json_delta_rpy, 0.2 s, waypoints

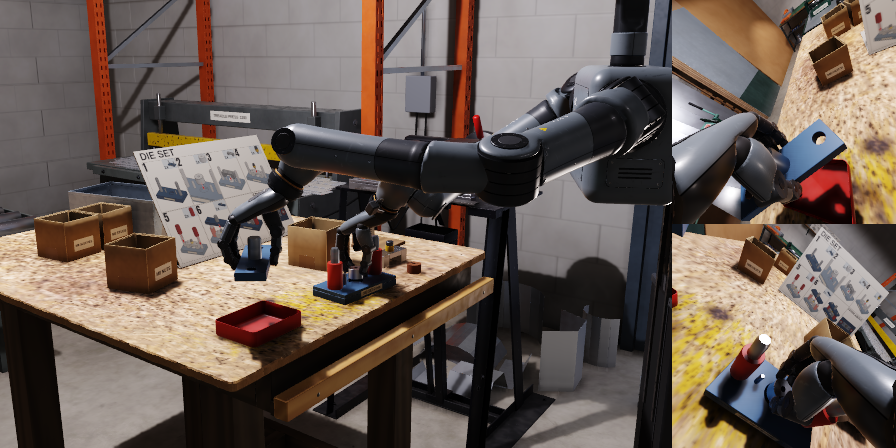R 570 75 53, 0 2 -100, 87 -48 -1, 23, tips 17 25 123, 25 65 124, 6 65 125, -14 43 56. L 707 323 138, -1 0 -100, -98 -19 0, 48, tips 17 -13 124, 26 -78 125, 6 -77 125, -15 -77 121. Base. Camera 312 1459 499, 20 -95 -24, -98 -21 0

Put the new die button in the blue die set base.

{"right": {"position": {"x": -1.5, "y": -1.1, "z": 1.6}, "rotation": {"roll": 0.1, "pitch": -0.1, "yaw": 0.0}, "grip": 0.08, "thumb": {"thumb_x": 3.0, "thumb_y": 24.0, "thumb_z": -8.0}, "index": {"index_x": -1.0, "index_y": -12.0, "index_z": -4.0}, "middle": {"middle_x": 0.0, "middle_y": -12.0, "middle_z": -5.0}, "ring": {"ring_x": 0.2, "ring_y": -0.5, "ring_z": 0.4}}, "left": {"position": {"x": -1.6, "y": -1.1, "z": 5.6}, "rotation": {"roll": 0.1, "pitch": -0.1, "yaw": 0.0}, "grip": 0.34, "thumb": {"thumb_x": 3.4, "thumb_y": -34.1, "thumb_z": -8.1}, "index": {"index_x": -1.0, "index_y": 19.2, "index_z": -4.0}, "middle": {"middle_x": 0.0, "middle_y": 11.1, "middle_z": -3.6}, "ring": {"ring_x": -1.0, "ring_y": 4.4, "ring_z": -0.9}}, "base": {"forward": -0.1, "left": 0.0, "turn_left": 0.0}}
